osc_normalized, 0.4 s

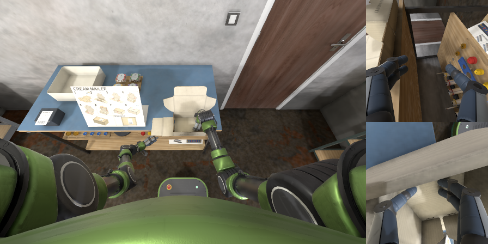R 540 -94 821, 0 21 -98, -98 20 4, 42, tips 0 -29 145, 12 29 147, -12 30 147. L 468 215 718, 58 -80 -17, 3 23 -97, 76, tips 0 47 146, 12 -46 147, -12 -46 147. Base. Head 0 62. Camera 93 1 1696, 47 0 -88, 0 -100 0

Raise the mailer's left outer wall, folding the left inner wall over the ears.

[0.000, 0.000, 0.000, 0.000, 0.000, 0.000, 0.13, 0.000, -0.012, 0.004, 0.000, 0.000, 0.000, 0.000, 0.000, 0.000, -0.001, -0.056, 0.216, -0.406, 0.166, 0.232, -0.22, 0.000, 0.000, 0.000, 0.000, 0.000, 0.000, 0.000, 0.000, 0.000, 0.000, 0.000, 0.000, 0.000, 0.000]
